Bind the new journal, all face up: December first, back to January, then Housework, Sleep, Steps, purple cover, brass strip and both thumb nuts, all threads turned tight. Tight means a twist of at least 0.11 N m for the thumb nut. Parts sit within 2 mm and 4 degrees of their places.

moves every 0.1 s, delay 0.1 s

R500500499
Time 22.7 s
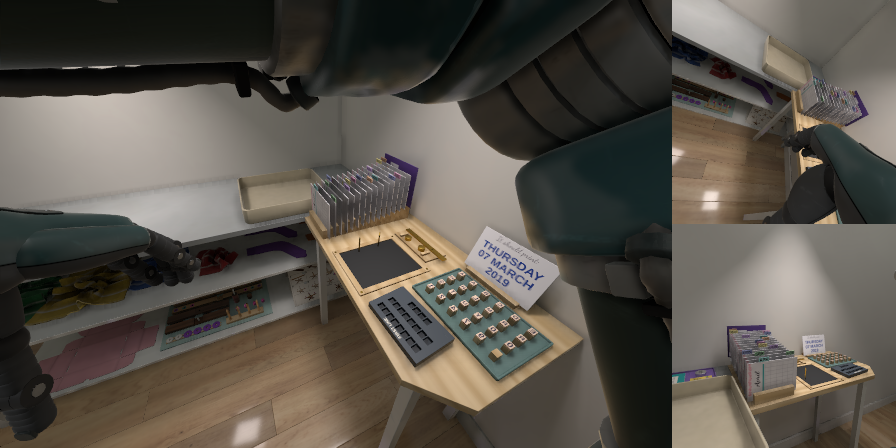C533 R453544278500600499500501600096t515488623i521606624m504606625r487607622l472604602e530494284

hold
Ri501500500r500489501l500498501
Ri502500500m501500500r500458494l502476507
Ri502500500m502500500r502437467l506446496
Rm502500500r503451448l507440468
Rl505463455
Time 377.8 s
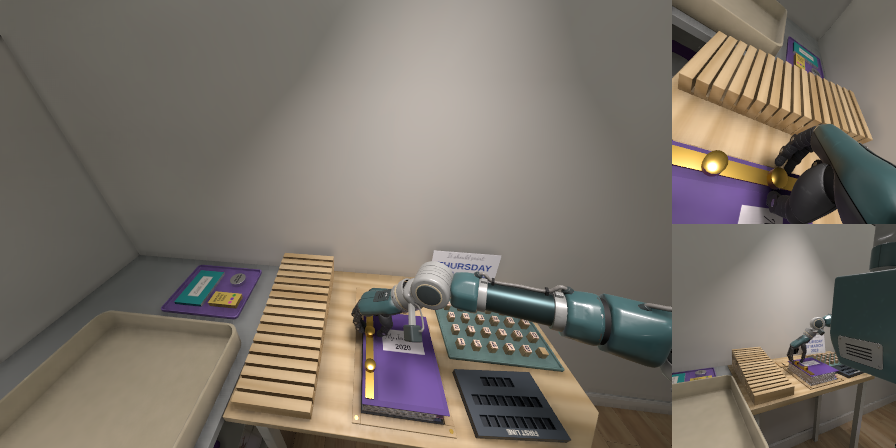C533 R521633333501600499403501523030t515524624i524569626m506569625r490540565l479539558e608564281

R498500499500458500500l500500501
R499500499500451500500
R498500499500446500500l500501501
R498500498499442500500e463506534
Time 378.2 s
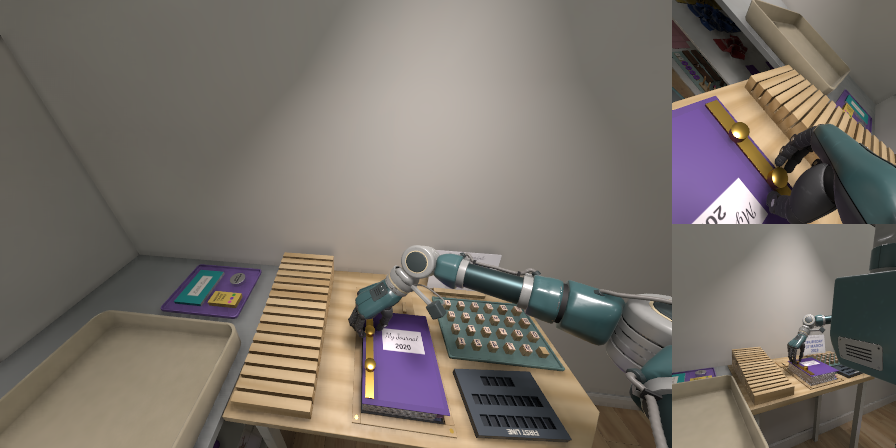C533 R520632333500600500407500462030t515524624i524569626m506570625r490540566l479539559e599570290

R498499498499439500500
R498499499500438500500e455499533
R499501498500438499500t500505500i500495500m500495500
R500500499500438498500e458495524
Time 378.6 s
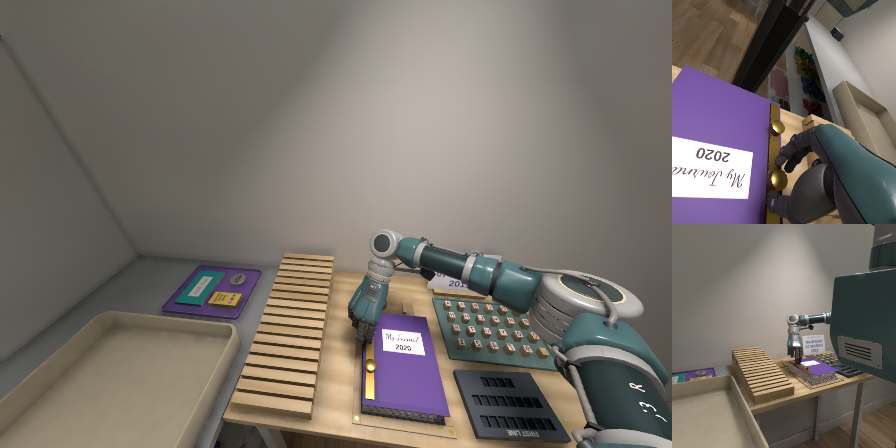C533 R520633332499600500471499404028t515526624i524568626m506568625r490540566l479539560e582571303

R499500499500438498500t500505500i500494500m500495500e462484520
R499500499501438499500t500499500i500495500m500495500e466472517
R500500499501465499500t500502500i500499500m500499500e481476509
R500499499500512499500t500510497i499496498m500497498r500500498l500500499
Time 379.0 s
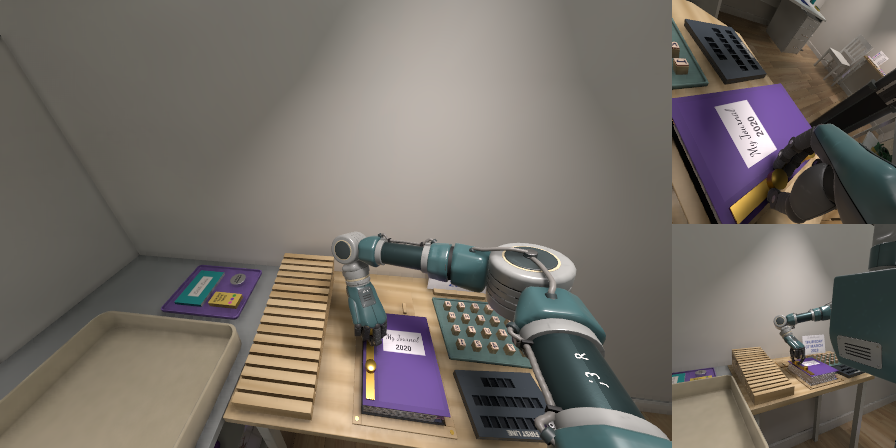C533 R520634332499600499545500411021t515527625i524564626m506562625r490540566l479539560e570563310

R501500500500548499500t501518495i499492497m500495497r500500497l501500497e521504491
R501500500501560500500t502521493i498490497m500493497r500500497
R501500499501562500500t505520494i498490497r500500497l501501497
R501499499500562500500i498488496m499492497r500500497
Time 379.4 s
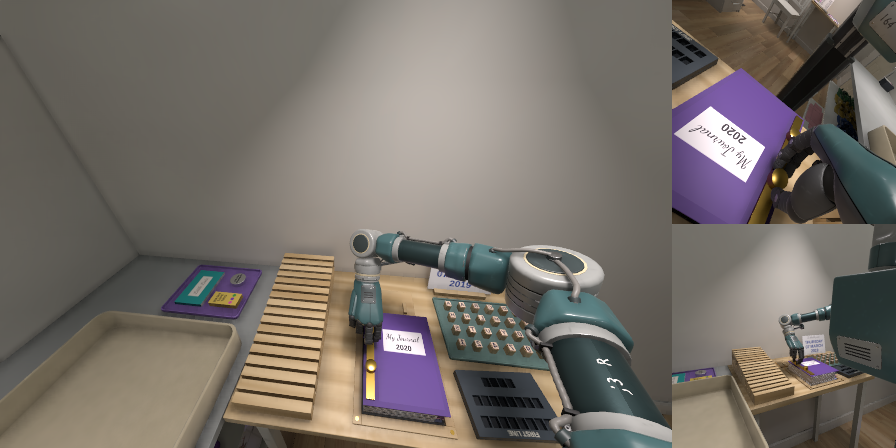C533 R520633332500600500470500404016t512531624i523563625m506561624r490540563l479540556e582565304

R501499499500563500500r500500497l500500498e545502470
R501499499501563500500t507520493r500500497l500500498
R501499499501561500500l500500498
R501499499501557500500r500501497l500501498e534492467
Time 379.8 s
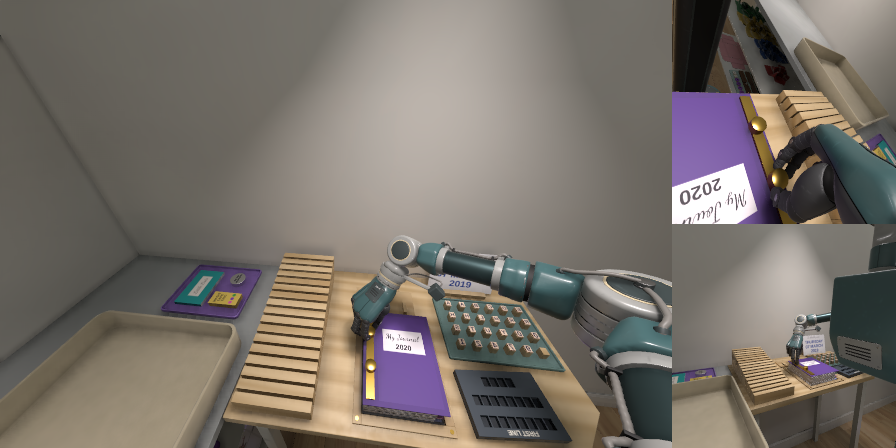C533 R520633332501600499407500463016t513531624i524563625m505561624r490540559l479540554e599565291

R500499499501552500500
R500499498501544501500e519484480
R500499498501537501500t504518494i498487496r500501499l500501498
R499499498501533500500
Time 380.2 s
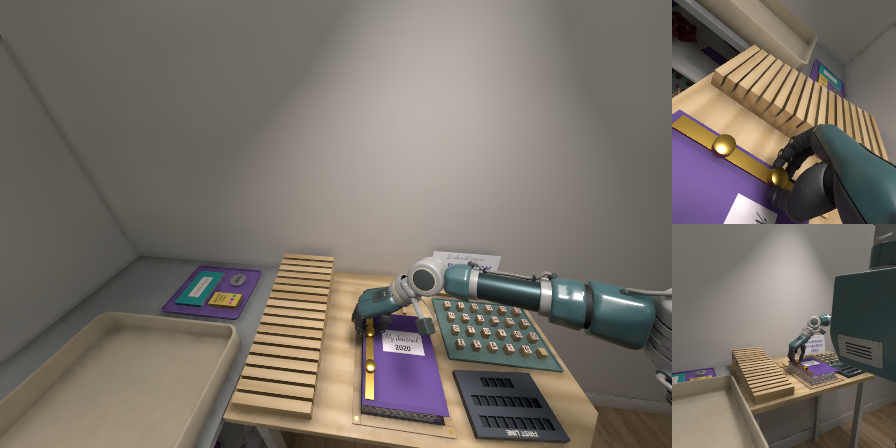C533 R521634333500600499404501527015t515532624i524564625m505560624r490541557l478541552e607559283

R499499498500533500500e507501491
R499499498500533500500r499501499
R498499498501533500500
R498499498501533499500
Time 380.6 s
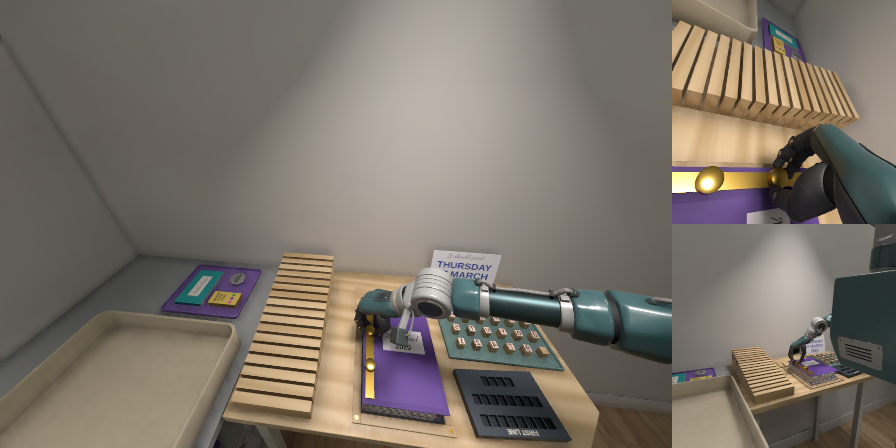C533 R521633332500600499431501573015t515532624i524564625m505560624r490543556l478542551e609560280

R498499498501540499500e498553495
R498499499501551499500t503518494
R500499499501563500500t502509498i499495499m500497499
R499498500502564500500t500501500i500501500m500501500
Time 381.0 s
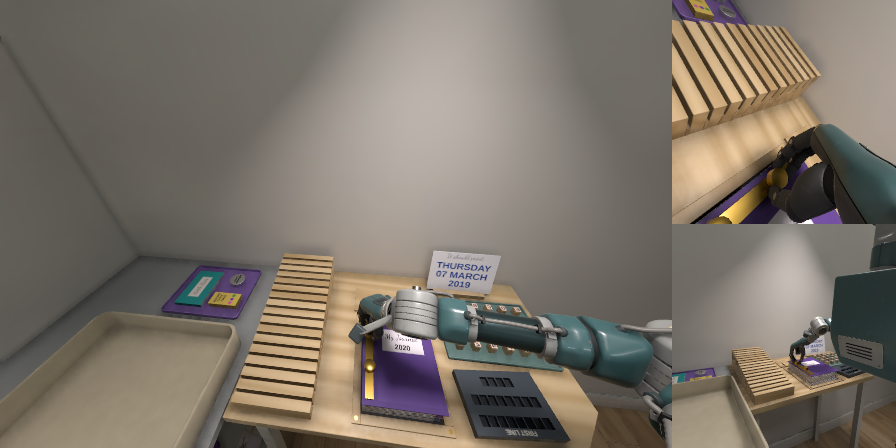C533 R521634332500600498488502599016t515531624i524563625m505560624r489543556l478542551e603578284

R499498500501531499500t500499500
R499498500501483499500t500500499i500502500m500502500
R500498499500453499500t501500499i500503500m500502500
R500498498500447500500t501499499i500504500m500503500e530476472
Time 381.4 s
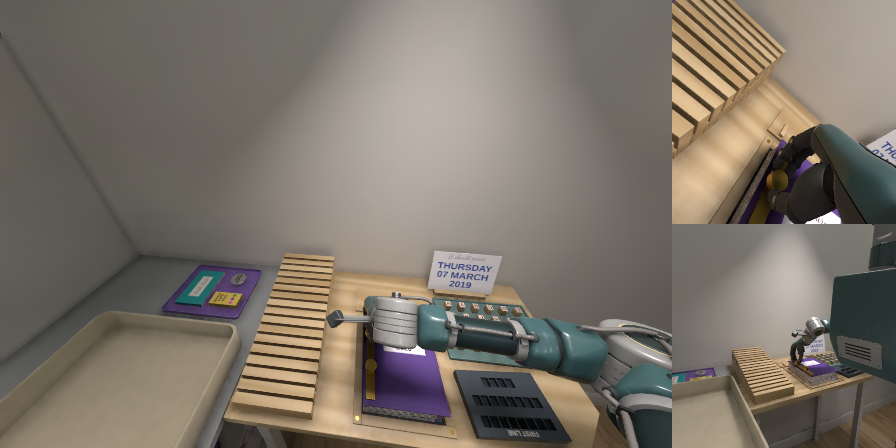C533 R521634332501600499485501599021t515528624i524565625m505562624r489543556l478542551e604579283

R499498499500449500500t500497500i500504500m500505501r500498503l500499501
R498499500500454500500m501505501r500498506l501498505
R498499500500459501500i499501500m501504501r501498506l500499504
R499499500500462501500r500500503l501499506e502487500
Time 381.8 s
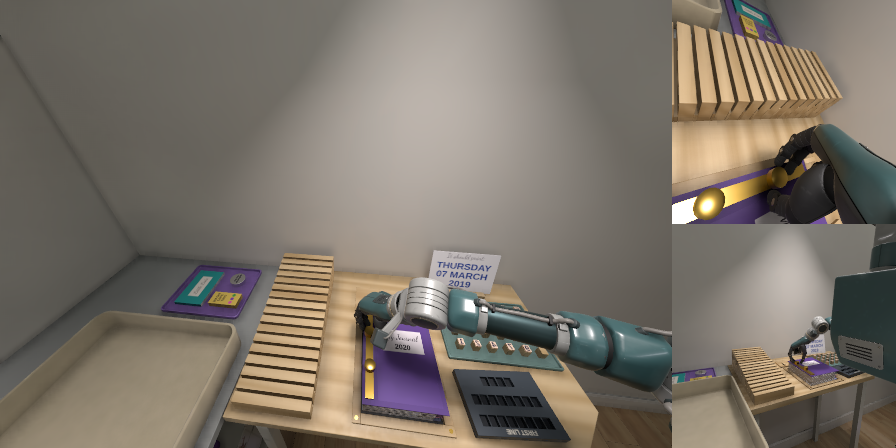C533 R520633332501600499427502568028t515525624i524569625m506568625r490540561l478540554e610571278

R500498500500463501500r500500502
R499499500500462501500t500499500m500501500r500500502l501499504
R498499499500461501500r500500502l500500502e491503512
R498500498500457500500r500500502l500500501
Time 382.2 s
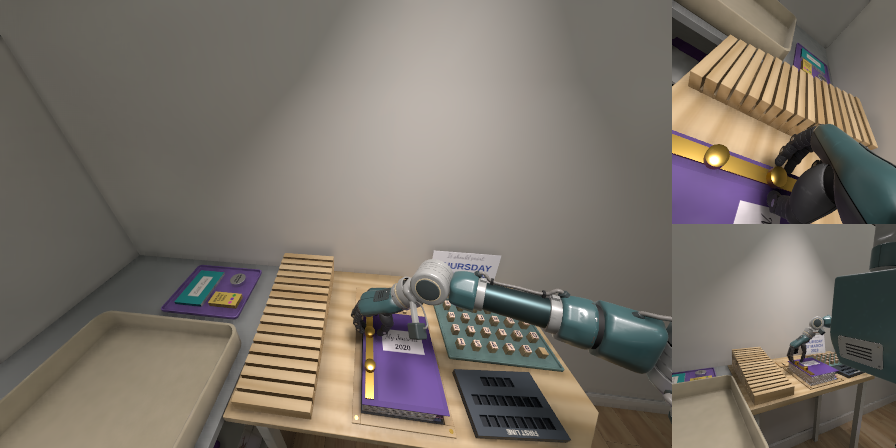C533 R521633333500600499402501520030t515525624i524569625m506569625r490540564l479539559e607569281

R498499499500452500500r500500502e479507524
R498500498500447500500
R498500498500442500500e464504535
R498500498499439500500
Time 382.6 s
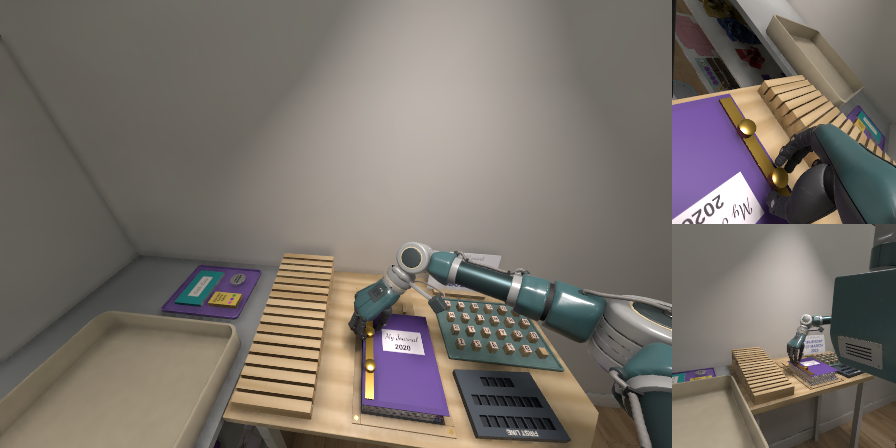C533 R520633332500600500422500438030t515524624i524569625m506569625r490540566l479539559e596571293

R498499499500438500500
R499499499500438499500t500503500i500496500m500496500e455497530
R499500499500438499500t500509500i500495500m500495500
R499500499500438499500t500504500i500495500m500495500e459483523
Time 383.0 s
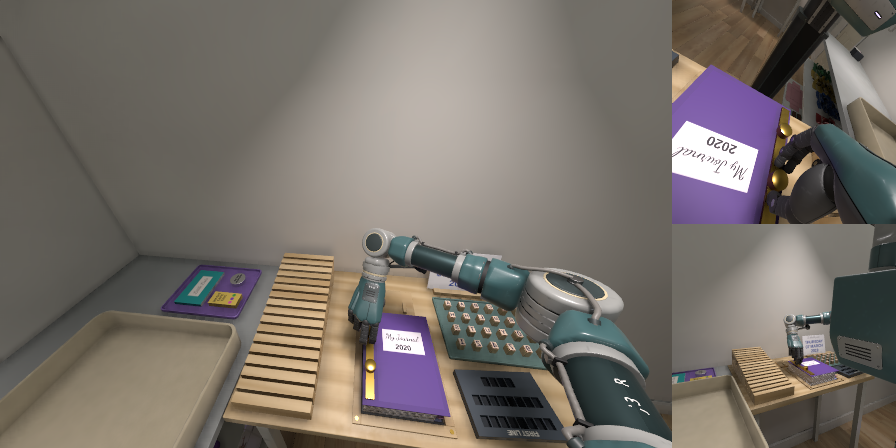C533 R520633332499600499488499401024t515528624i524566625m506566625r490540566l479539559e579571305

R499501499501438499500t500500501i500495500m500495500e464470519
R500499499501447498500t500501500i500499500m500499500
R500499499500470498500t500509498i499496499m500497499r500500499l500500499
Rt501517495i499493497m500494497r500500497l500500497e494497502
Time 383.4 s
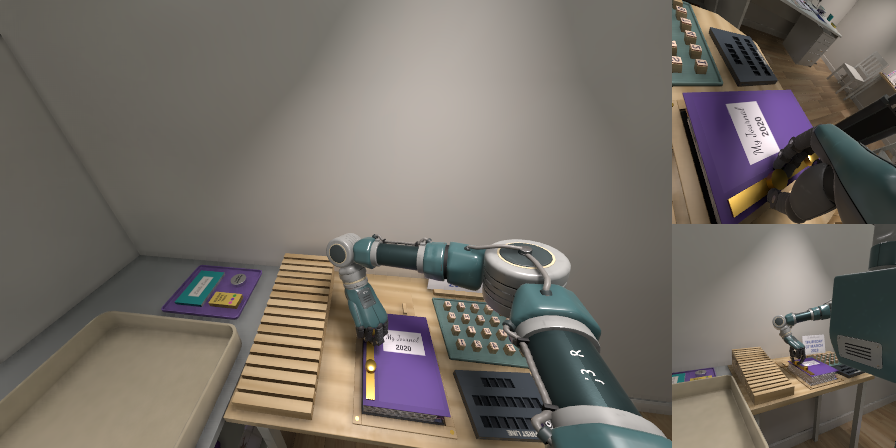C533 R521634332500600499556499417019t515529624i523564626m506563625r490540565l479539559e569564310

R501500500t502521493i499490496m500492496l501500497
Rr500500497
R500499499501509500500t503522492i498489497m500490496r500500497l501501498
R500499499501532500500t503523492l500500498
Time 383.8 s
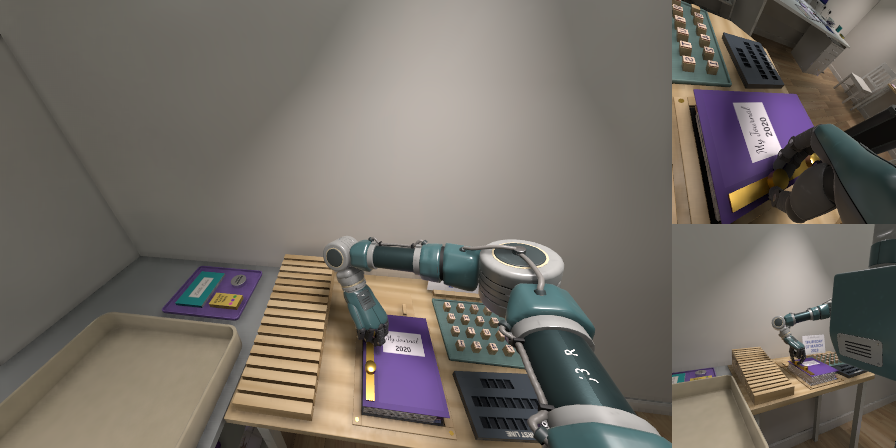C533 R521635332500600499552499415016t515531624i524562625m506562624r490540562l479540556e569564310

R500499499501553500500i498489497r500500497l500500498e522508491
R500499499501561500500l500500498
R500499499501562500500r500501497l500501498e538505481
R501499499501563500500
